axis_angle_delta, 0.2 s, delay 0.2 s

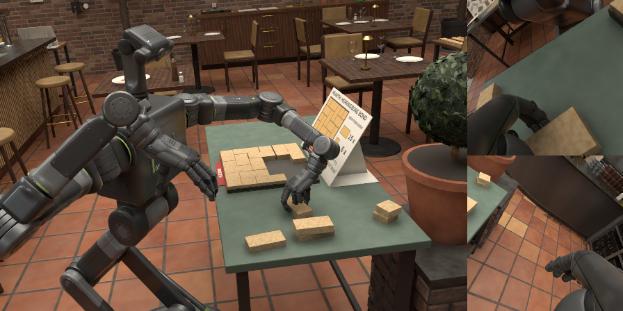R 332 -290 349, 0 0 -100, 94 35 0, 96, tips 15 -12 123, 21 106 124, 4 106 125, -13 107 122, -28 104 102. L 413 252 22, 0 0 -100, 70 72 1, 51, tips 15 -14 124, 23 -80 125, 6 -80 125, -9 -40 63, -21 -39 56. Base. Camera 784 -969 783, -40 82 -41, 91 41 -7

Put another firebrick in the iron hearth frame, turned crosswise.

right position: 0.1 0.0 0.0
left position: -1.9 3.4 3.5; rotation: -0.01 -0.03 1.00 8.1; gripper: 3.6; thumb: 0.3 -3.1 -0.7; index: -0.1 1.7 -0.2; middle: -0.1 1.7 -0.4; ring: 0.0 0.0 -0.4; little: 0.0 -0.1 -0.3
base: 0.0 0.0 0.0
